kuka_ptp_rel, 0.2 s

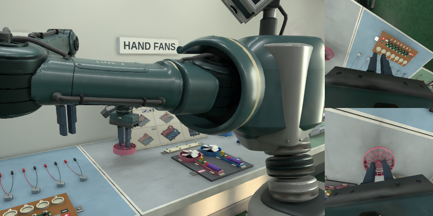R joints 90 2 -106 61 -82 75 -42, 531 21 77, 1 1 -100, 98 18 1, 21. L joints 107 73 -93 117 100 -99 44, 380 328 233, 1 0 -100, 0 100 0, 12. Torso joints 385. Base. Camera -189 625 417, 64 -74 -21, -75 -66 1

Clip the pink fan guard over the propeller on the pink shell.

R: PTP_REL {A1 2.80, A2 8.25, A3 -0.34, A4 14.73, A5 -1.27, A6 -0.34, A7 0.03}
R: GRIP(15.7)
L: PTP_REL {A1 -0.02, A2 0.02, A3 -0.01, A4 -0.03, A5 -0.01, A6 0.01, A7 -0.05}
